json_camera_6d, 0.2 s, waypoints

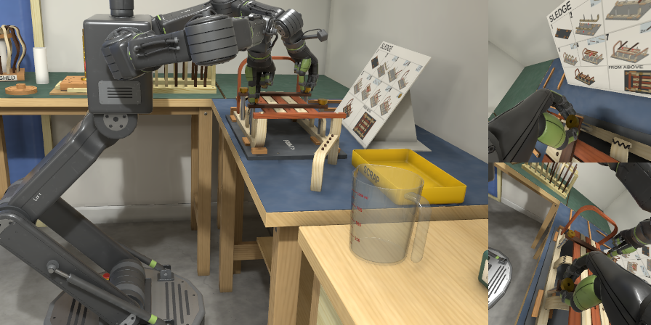R 25 -178 1411, -4 95 32, 11 -32 94, 20, tips 15 29 124, 23 64 125, 6 64 125, -10 42 56, -22 42 51. L 195 -237 1598, -3 95 32, -58 24 -78, 19, tips 14 -30 124, 24 -65 125, 6 -64 125, -10 -42 56, -22 -41 51. Base. Camera 1264, 4 -94 -33
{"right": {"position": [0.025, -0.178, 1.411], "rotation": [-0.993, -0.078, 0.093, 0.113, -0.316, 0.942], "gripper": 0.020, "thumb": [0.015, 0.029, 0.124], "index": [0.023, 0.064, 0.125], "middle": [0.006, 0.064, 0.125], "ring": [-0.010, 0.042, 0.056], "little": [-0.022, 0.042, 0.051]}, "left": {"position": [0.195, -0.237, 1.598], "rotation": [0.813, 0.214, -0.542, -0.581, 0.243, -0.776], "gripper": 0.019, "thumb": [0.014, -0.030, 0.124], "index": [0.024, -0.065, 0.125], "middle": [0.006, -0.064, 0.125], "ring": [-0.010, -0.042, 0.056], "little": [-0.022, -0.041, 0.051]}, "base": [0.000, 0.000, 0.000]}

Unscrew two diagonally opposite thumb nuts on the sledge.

{"right": {"position": [0.026, -0.178, 1.411], "rotation": [-0.961, 0.056, -0.272, -0.275, -0.325, 0.905], "gripper": 0.005, "thumb": [0.015, 0.042, 0.121], "index": [0.022, 0.059, 0.124], "middle": [0.006, 0.059, 0.123], "ring": [-0.010, 0.041, 0.057], "little": [-0.022, 0.042, 0.051]}, "left": {"position": [0.195, -0.236, 1.597], "rotation": [0.971, 0.115, -0.209, -0.235, 0.312, -0.921], "gripper": 0.005, "thumb": [0.016, -0.041, 0.120], "index": [0.023, -0.058, 0.123], "middle": [0.006, -0.059, 0.122], "ring": [-0.011, -0.042, 0.056], "little": [-0.022, -0.041, 0.051]}, "base": [0.000, 0.000, 0.000]}
